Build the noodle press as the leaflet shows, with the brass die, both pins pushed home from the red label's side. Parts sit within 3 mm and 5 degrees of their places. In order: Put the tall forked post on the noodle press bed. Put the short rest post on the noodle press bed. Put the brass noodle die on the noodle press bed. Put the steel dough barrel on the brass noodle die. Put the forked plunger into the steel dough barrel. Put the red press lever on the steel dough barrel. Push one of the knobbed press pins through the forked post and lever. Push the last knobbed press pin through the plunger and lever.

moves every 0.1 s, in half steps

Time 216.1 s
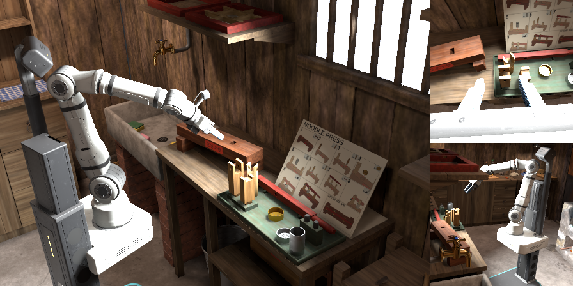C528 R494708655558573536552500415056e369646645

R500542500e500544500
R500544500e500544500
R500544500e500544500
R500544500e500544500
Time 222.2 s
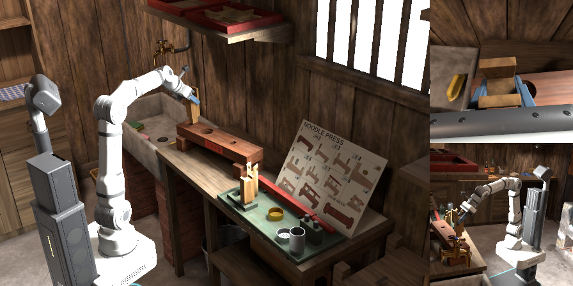C528 R469724774551573545567500426038e399680663

R475520561
R485520535
R494510513
R497504503
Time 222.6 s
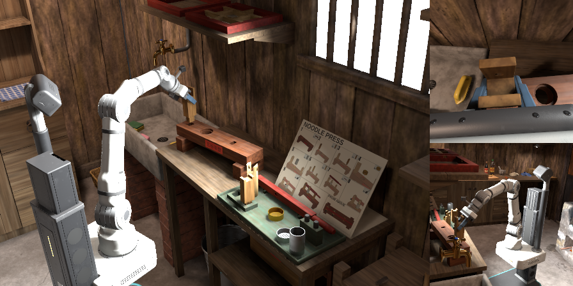C528 R465728783550573546567500426038e401682670

hold
hold
R500500500
R499504502
R497508503
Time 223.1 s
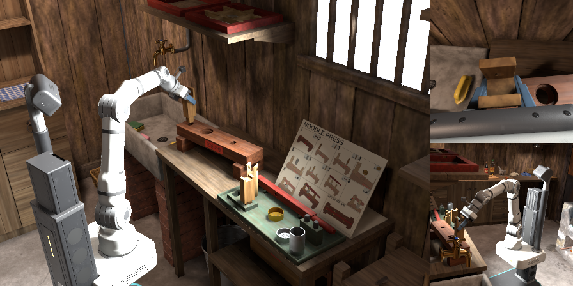C528 R465728783550573546567500426038e401682670

R497508503500498500500
R495508503
R498510501
R498512499
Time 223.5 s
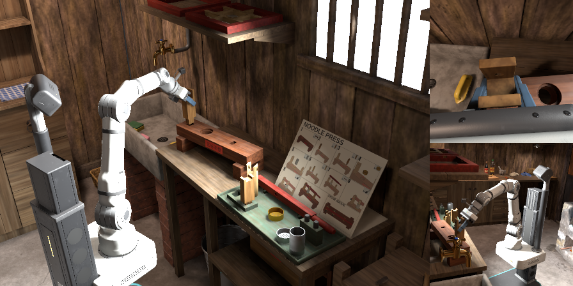C528 R464730784550573546568500426038e401682670

R501512498
R500510500
R500510500
R500512500
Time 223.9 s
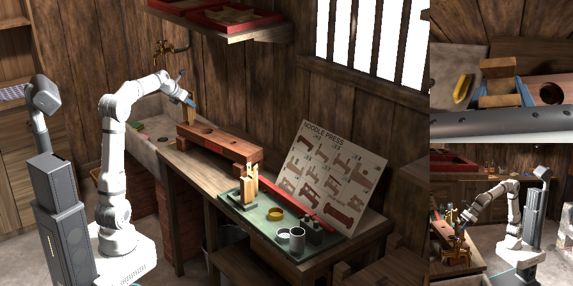C528 R464733784550573546568500426038e401682670

R500510500
R500510500
R498510499
R499510498
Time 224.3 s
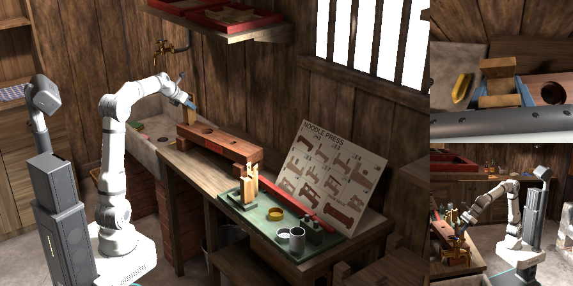C528 R464735784550573546568500426038e401682671

R500510500
R500510500
R500510500
R499510498
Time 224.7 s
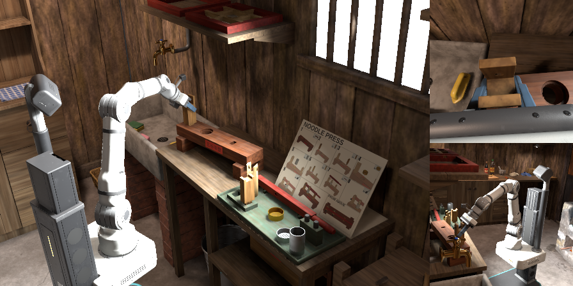C528 R464738784550573546568500426038e401682671

R501510498
hold
R500500500
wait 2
R500502500500500500514
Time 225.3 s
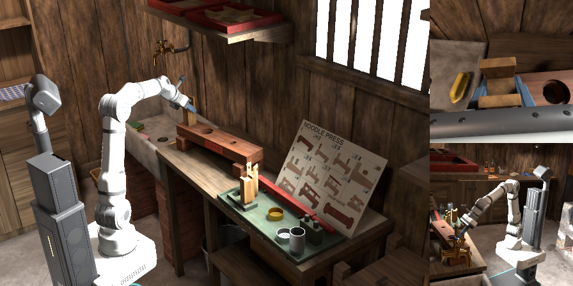C528 R464739784550573546568500426038e401682671

hold
hold
R500500500
hold
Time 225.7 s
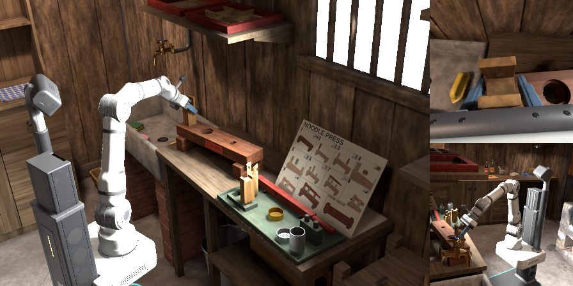C528 R464739784550573546568500426052e401682671

hold
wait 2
R492488493
R482474484
R468452469
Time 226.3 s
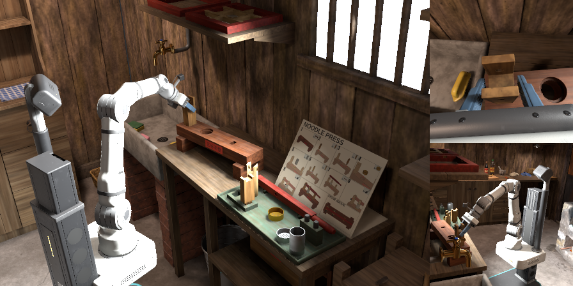C528 R462736782550573546568500426052e400682669

R458438458500500500494
R453424448
R452420444
R457418437500502500500
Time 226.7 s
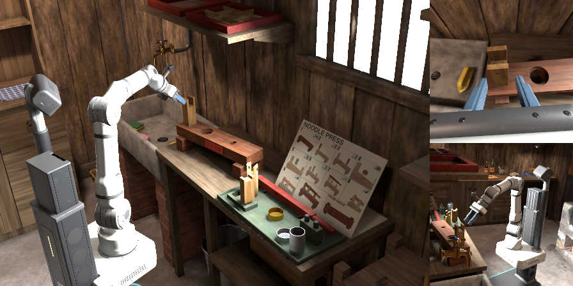C528 R453722773550573547568500426046e395679657

R465418431500504500500
R480420423498504499500
R497428420498504499500
R523446419500504500500
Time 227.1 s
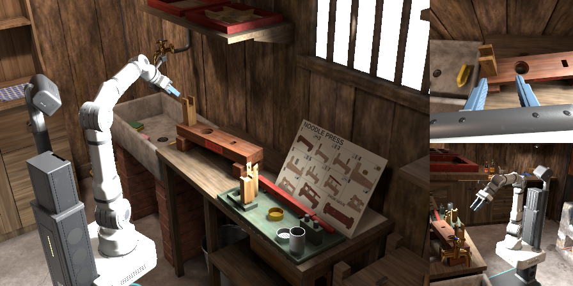C528 R449704755552573545566500425046e390678643

R545466422500504500500
R565488424500504500500
R576504423500504500500
R576516416500506500500
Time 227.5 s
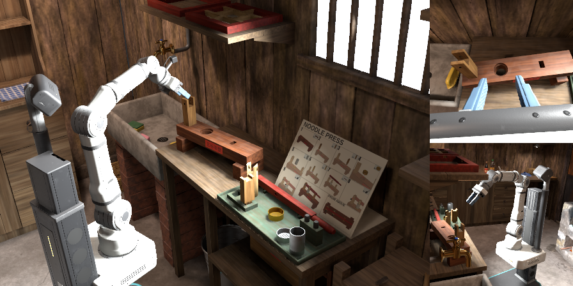C528 R461702741553573544564500423046e386678635

R567524412
R559530409498504499500
R556534406498504499500
R550536404500506500500
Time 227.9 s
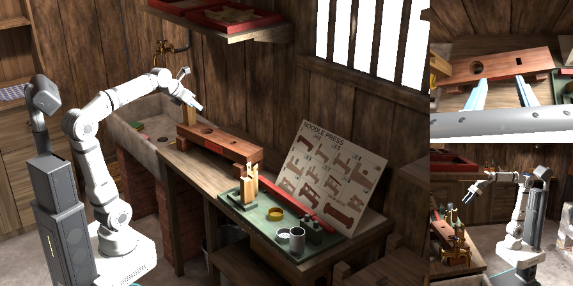C528 R475709719554573542561500421046e378679630

R546536403500506500500
R542540404
R542542404498504499500
R540542403498506499500
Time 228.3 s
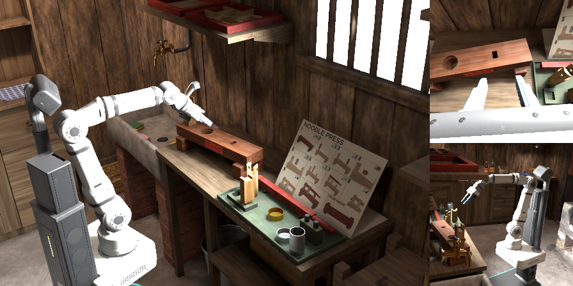C528 R484717699555573540559500419046e370680631

R538544403
R536546402500504500500
R534546402500504500500
R534544402500504500500
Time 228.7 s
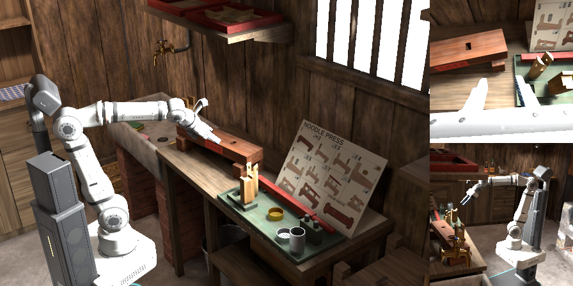C528 R492726678557573539557500418046e367680637

R536546402498504499500
R537548405498506499500
R537550407
R541554408500504500500
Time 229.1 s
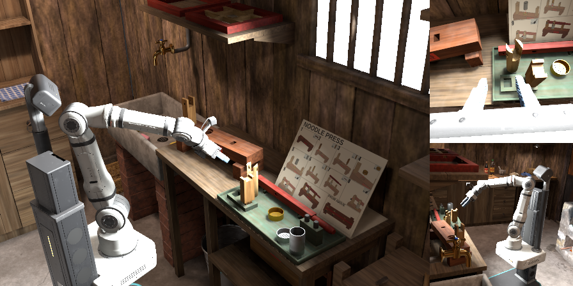C528 R499737658558573537554500416046e372679643

R545556413
R549562427498502499500
R551566442498502499500
R545558468
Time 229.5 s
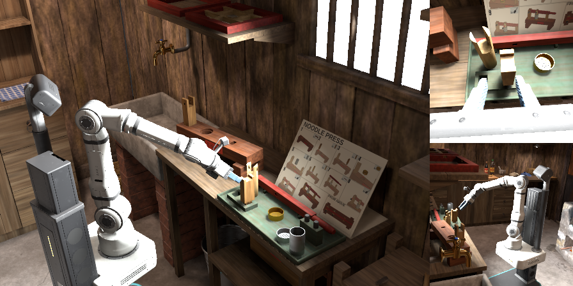C528 R508748645558573536553500415046e387678643

R535542490
R518520501
hold
hold
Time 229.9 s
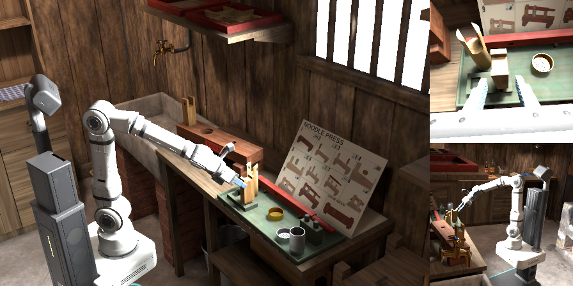C528 R513754643558573536553500415046e394678641

hold
R512518510
R524536518500502500494
R537550524
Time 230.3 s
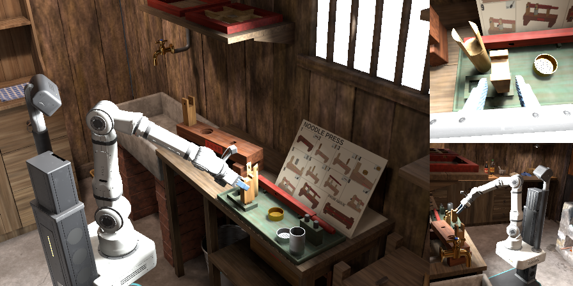C528 R516759646559573535552500415046e397678641

R539550524
R533544521
R525530514
R512514508
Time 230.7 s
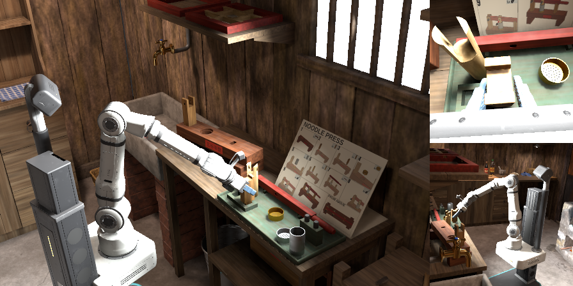C528 R522767650559573535552500415040e406679640

hold
hold
R498498499500500500473
hold
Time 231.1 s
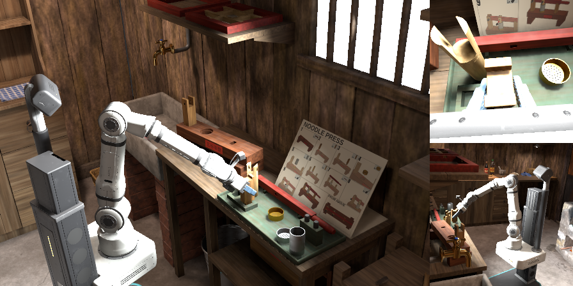C528 R522767650559573535552500415034e407679640

hold
hold
hold
hold
R500484500
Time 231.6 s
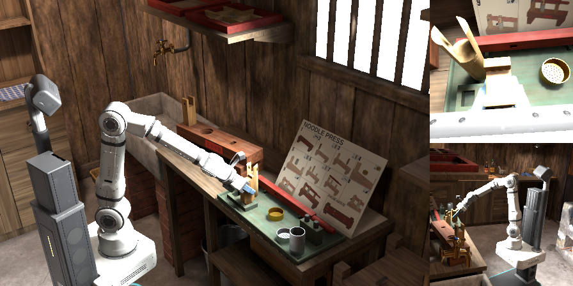C528 R522767650559573535552500415028e407679640

R500464500
R494444505
R486432512
R472424529500498500500
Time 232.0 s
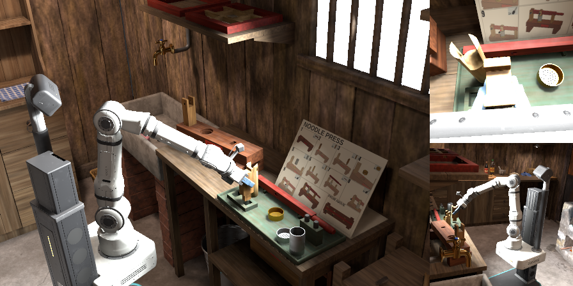C528 R522759650559573535552500415028e401678641

R459422544500496500500
R453426559500494500500
R453434571502492501500
R464448583502492501500
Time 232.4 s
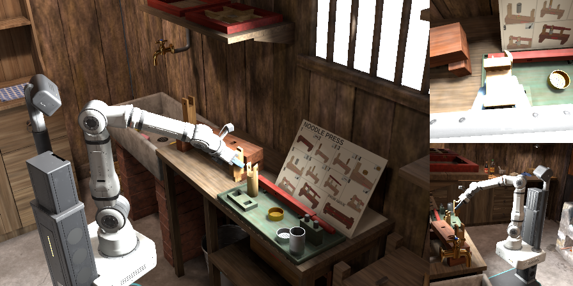C528 R512741663557573538555500417028e388678642

R475460595500492500500
R485470602500492500500
R493478605502492501500
R501484607502492501500
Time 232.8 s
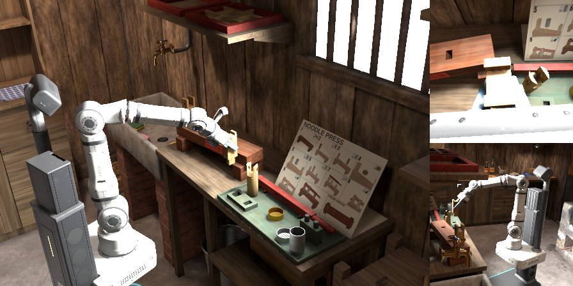C528 R509735683555573541559500420028e386678641

R505488608502492501500
R507490609502492501500
R507494607502492501500
R509496607500492500500
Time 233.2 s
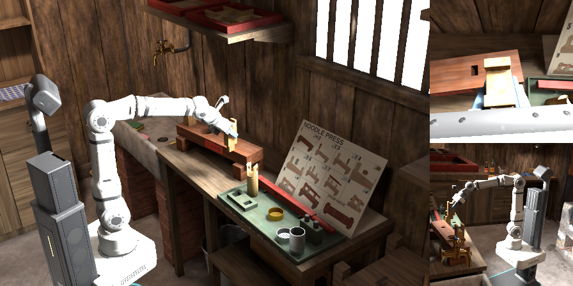C528 R509733703553573544563501423028e394678644

R510500605500492500500
R509504599
R507510586502496499500
R504514562
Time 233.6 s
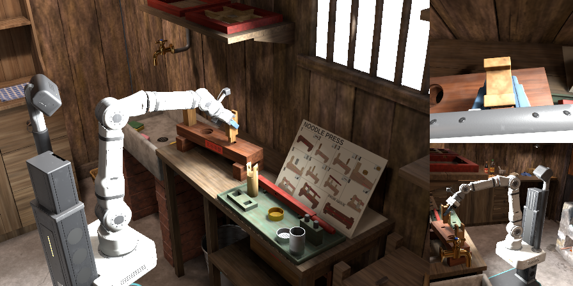C528 R511734727551573546567501426028e403679650

R503516537
R502510515
R501504502
hold
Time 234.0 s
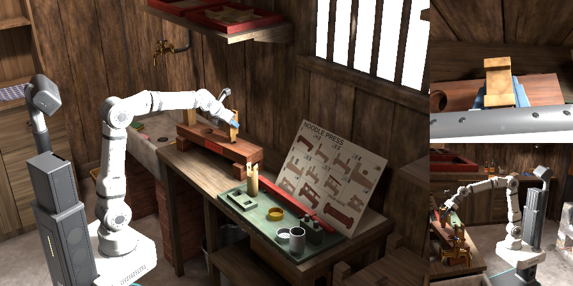C528 R512736732551572547567501426028e406679653

hold
hold
R501502498
R501508496
R501512496498500499500
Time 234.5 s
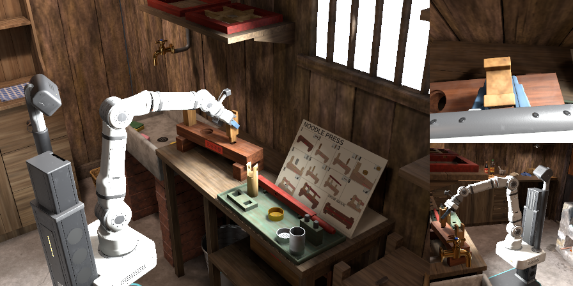C528 R512737731551572547567501426028e406679653

R501512498
R500510500
R500510500
R498510499
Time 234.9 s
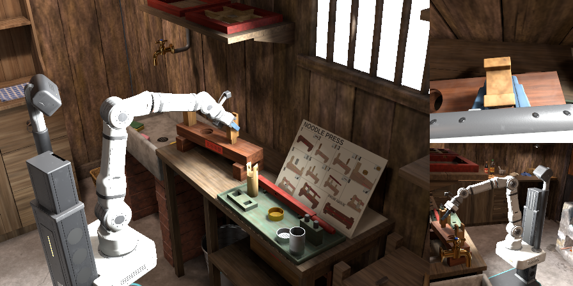C528 R512739731551573546567500426028e406680653

R500512500
R500512500
R501512498
R499510498
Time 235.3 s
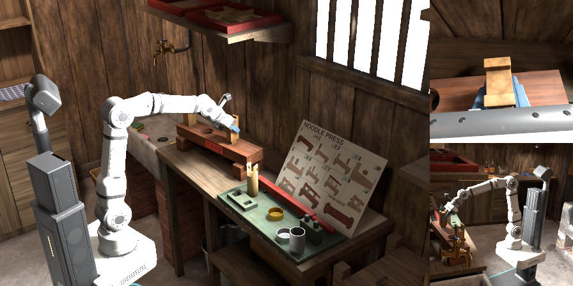C528 R512742731551573546567500426028e407680653

R500510500
R500512500
R500512500
R500510500
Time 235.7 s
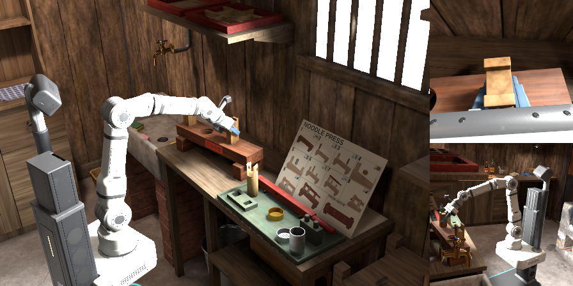C528 R512744731551573546567500426028e407680653

R500510500
R500508500
hold
hold
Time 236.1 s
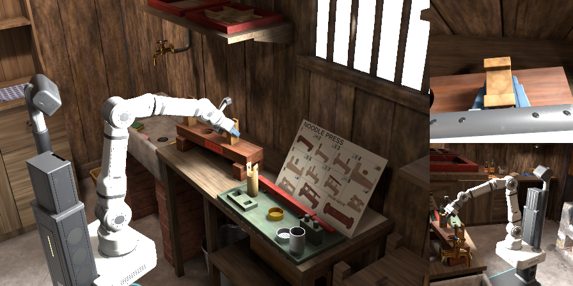C528 R512746731551572546567500426028e407680654

R500500500500500500514
hold
hold
hold
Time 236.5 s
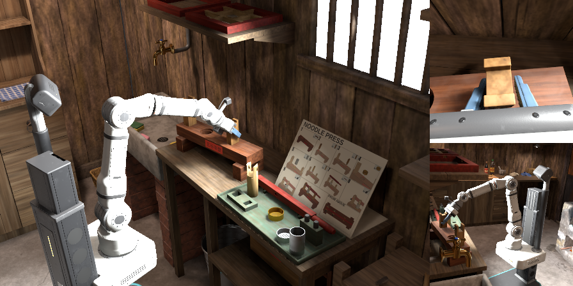C528 R512746731551572546567500426042e407680654

hold
hold
R490488491
R481474482
R466452467
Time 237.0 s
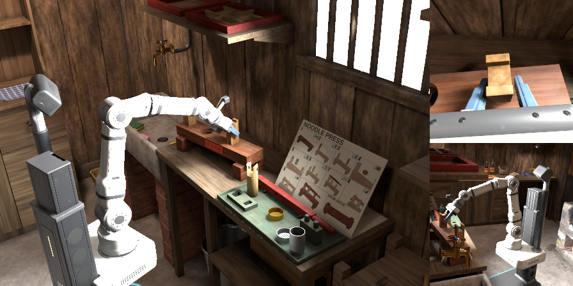C528 R510743729551572546567500426042e405679652

R456438453500500500535
R450430437500504500500
R453434423500508500500
R461446409499510502500
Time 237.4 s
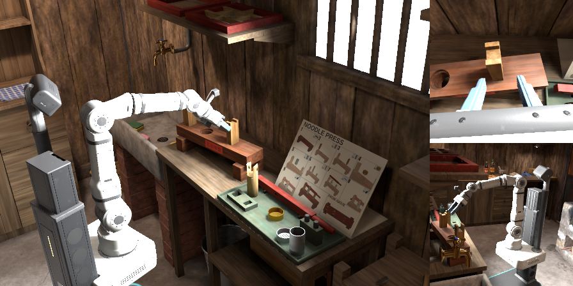C528 R501730717552572545565500424050e391678643

R470462394499514502500
R486482387498514501500
R500502385498514501500
R517522388499516502500
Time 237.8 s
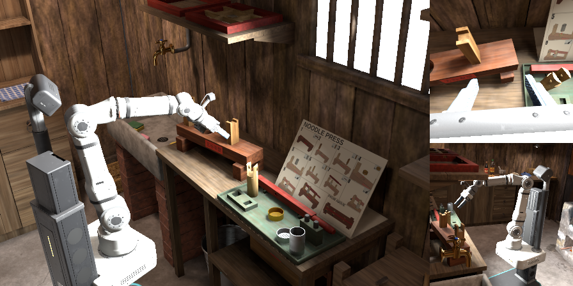C528 R497726694556573540558500418077e378678638

R531534392500516500500
R542546398498516501500
R549552402498516501500
R553556408498516501500
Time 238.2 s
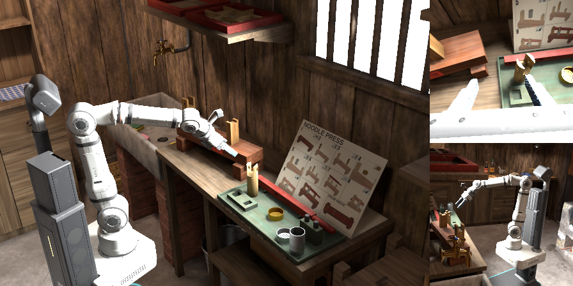C528 R505734673559573533549500413077e378678641

R557558411499516502500
R558562413499514502500
R561562416498514499500
R561564418498516499500
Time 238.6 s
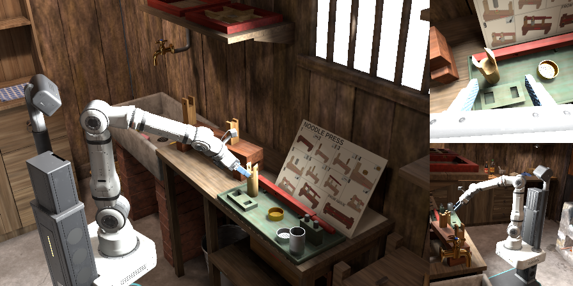C528 R516746654562574527539501408077e391678642

R560564420498516499500
R562564421500516500500
R563564423500514500500
R561566429498512501500
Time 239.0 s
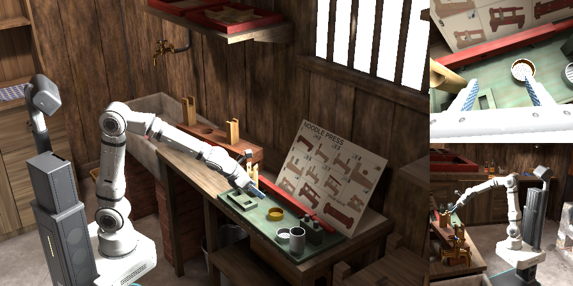C528 R529760638564574520529501404077e407679639

R559564437498508499500
R549554454
R537538474500502500500
R517518491
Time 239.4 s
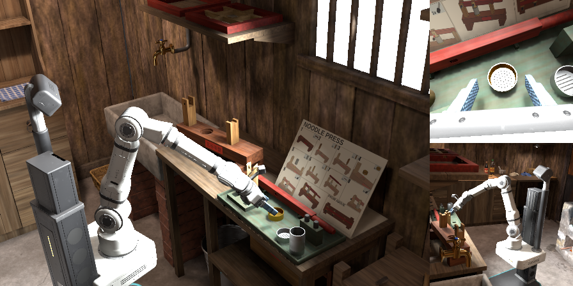C528 R540772628564575517526500403077e421683635

R507506498
hold
hold
R511514505500500500494
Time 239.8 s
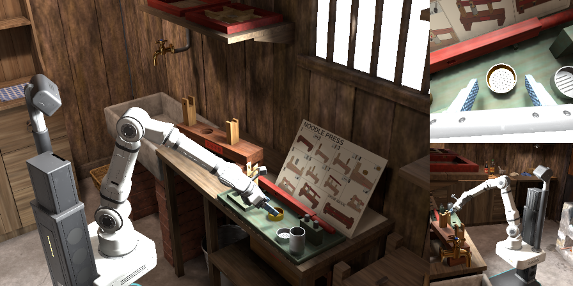C528 R541772628564575517526500403077e423683635

R524528510
R529536509
R524528505
R513514504
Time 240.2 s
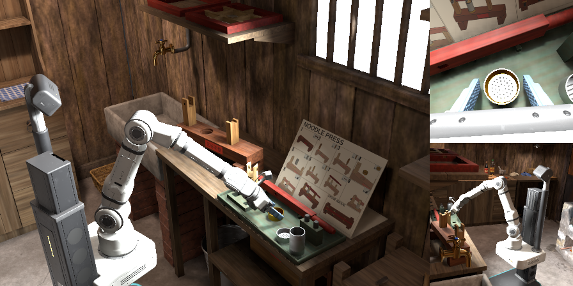C528 R546779629564575517526500403071e429686634

hold
hold
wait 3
R500500500500500500473
hold
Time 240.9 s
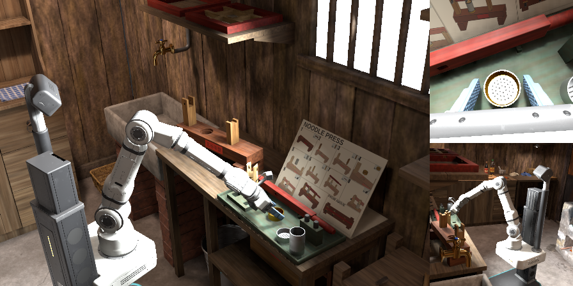C528 R546779629564575517526500403071e430686634

hold
hold
hold
hold
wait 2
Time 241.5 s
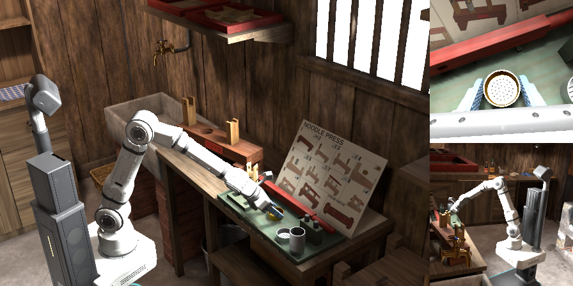C528 R546779629564575517526500403058e430686634

R496482501
R488464505
R466444515500498500500
R444438527500496500500
